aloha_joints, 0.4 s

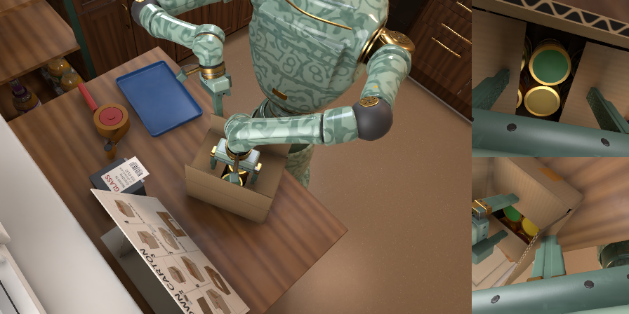R joints 80 39 -67 128 105 -100 -36, 421 -63 193, 21 38 -90, -43 -79 -44, 0. L joints 114 15 -121 88 -93 75 60, 511 66 116, 0 -1 -100, 28 -96 1, 110. Torso joints 293. Base. Camera 966 305 1054, -46 -24 -86, -59 80 9
[1.998, 0.262, -2.109, 1.544, -1.628, 1.317, 1.053, 1.00, 1.398, 0.672, -1.176, 2.231, 1.829, -1.750, -0.621, 0.00, 0.293, 0.000, 0.000, 0.000]

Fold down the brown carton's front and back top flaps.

[2.001, 0.267, -2.110, 1.551, -1.630, 1.315, 1.059, 1.00, 1.346, 0.570, -1.172, 1.991, 1.748, -1.705, -0.802, 0.00, 0.293, 0.000, 0.000, 0.000]
